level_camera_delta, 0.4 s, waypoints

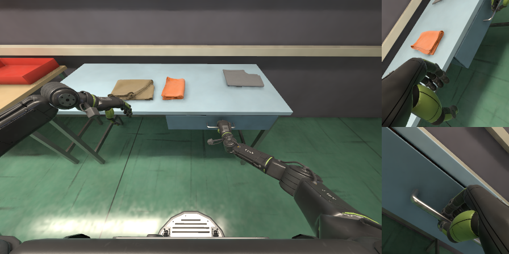R 185 643 558, -2 79 61, -2 -61 79, 0, tips 15 40 123, 20 50 124, 3 46 123, -13 49 122, -28 55 110. L -302 406 401, 0 100 8, -57 7 -82, 44, tips 15 -17 124, 21 -76 125, 4 -76 125, -13 -77 122, -28 -79 109. Base. Head 0 49. Camera 1377, 0 75 66, 100 0 0

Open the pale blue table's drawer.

R500495488501501500500t505534480i500483491m502494497r501495498l502495498 L500500500500501500501t500500500i500501501m500500500r500500500l500500500 B499500500 E500500
